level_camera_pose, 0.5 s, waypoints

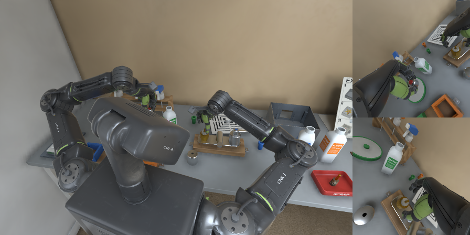R 98 573 665, 1 100 0, -26 0 97, 62, tips 15 8 125, 24 85 125, 6 86 126, -10 40 66, -21 39 59. L -141 463 659, 0 100 -1, -36 -1 -93, 17, tips 15 -28 125, 24 -60 126, 6 -61 125, -10 -43 56, -22 -41 51. Base. Camera 716, -3 61 79, 100 5 0
R525643416501600500474500597062t500500500i500500500m500500500r500500500l500500500 L465616415500600499464499407017t500500500i500500500m500500500r500500500l500500500 B500500500

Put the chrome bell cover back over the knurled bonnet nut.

R510659393501600500437500578063t500500501r500500499 L465616415500600499464500407002t501482495i498510497m500508496
